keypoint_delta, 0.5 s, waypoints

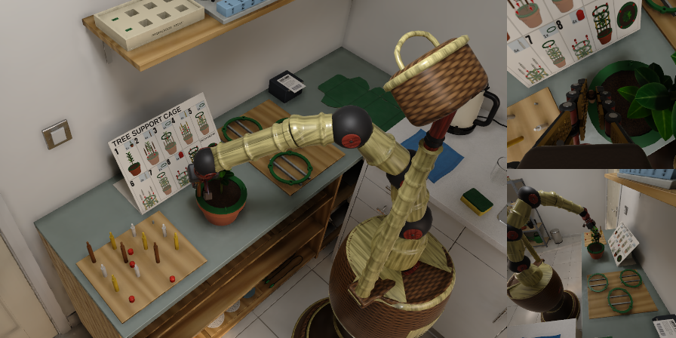R -110 1263 1063, -15 87 48, 96 0 29, 12. Camera 1463, 5 75 66, 100 -6 0

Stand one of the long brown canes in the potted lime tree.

R500501501488501494513501502
